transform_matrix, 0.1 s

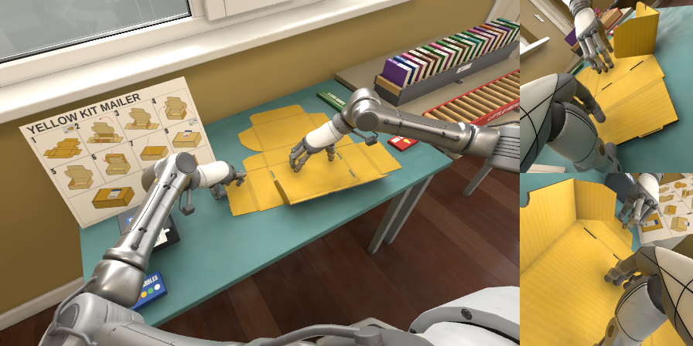R 640 -26 15, 16 3 -99, 10 99 4, 104, tips 9 -11 133, 25 108 136, 7 113 135, -11 113 131. L 639 244 10, 18 -23 -96, -21 94 -26, 18, tips 16 -29 121, 17 -79 123, 6 -47 80, -11 -43 71. Base. Camera 120 288 649, 64 -17 -75, -33 -94 -7
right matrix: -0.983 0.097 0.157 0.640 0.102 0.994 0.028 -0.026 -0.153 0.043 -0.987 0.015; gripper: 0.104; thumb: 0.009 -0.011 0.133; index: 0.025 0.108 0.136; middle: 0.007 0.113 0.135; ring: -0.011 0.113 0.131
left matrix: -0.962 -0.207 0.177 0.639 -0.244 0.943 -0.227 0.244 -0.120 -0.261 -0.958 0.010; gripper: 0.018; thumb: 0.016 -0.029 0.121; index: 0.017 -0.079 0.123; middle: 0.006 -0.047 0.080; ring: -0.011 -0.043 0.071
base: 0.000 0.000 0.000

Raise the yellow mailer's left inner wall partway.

right matrix: -0.986 0.089 0.142 0.637 0.093 0.996 0.016 -0.029 -0.140 0.029 -0.990 -0.003; gripper: 0.090; thumb: 0.011 0.000 0.136; index: 0.028 0.098 0.138
left matrix: -0.962 -0.205 0.181 0.639 -0.245 0.941 -0.234 0.235 -0.122 -0.270 -0.955 0.009; gripper: 0.019; thumb: 0.016 -0.027 0.121; index: 0.016 -0.079 0.123; middle: 0.006 -0.047 0.081; ring: -0.011 -0.044 0.071
